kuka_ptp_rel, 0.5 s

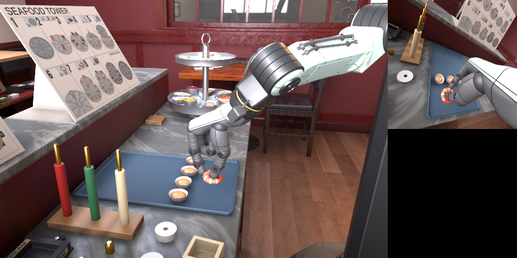R joints -6 18 69 -38 -80 81, 639 -63 83, 1 -2 -100, 33 -95 2, 2, tips 19 40 148, 22 70 150, 8 53 83, -13 50 73. Torso joints 843. Base. Camera 959 430 404, -47 -81 -36, -86 50 0

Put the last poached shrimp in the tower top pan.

PTP_REL {A1 0.77, A2 -1.51, A3 4.65, A4 0.39, A5 -1.99, A6 -2.53}
GRIP(0.0)
